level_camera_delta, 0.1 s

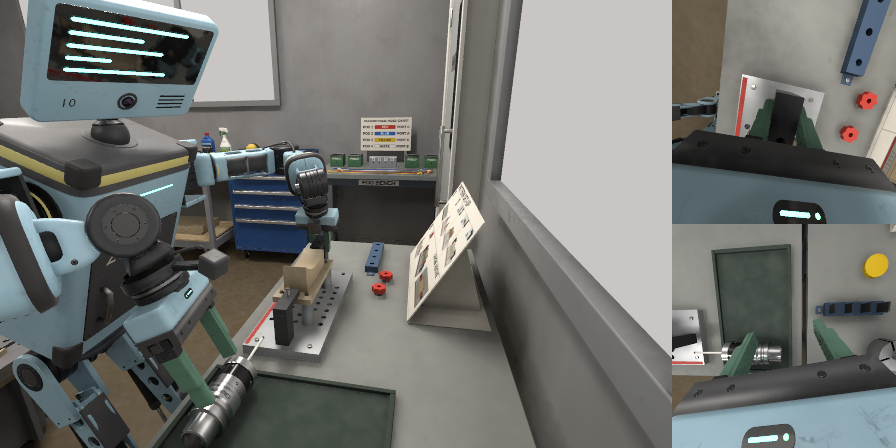R -158 316 380, 39 92 -2, -3 -1 -100, 78. L -51 396 991, 6 95 30, 98 1 -22, 30. Base. Camera 508, -1 32 95, 100 2 0

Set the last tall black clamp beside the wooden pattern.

R500500500 L500505500500500500470 B500500500
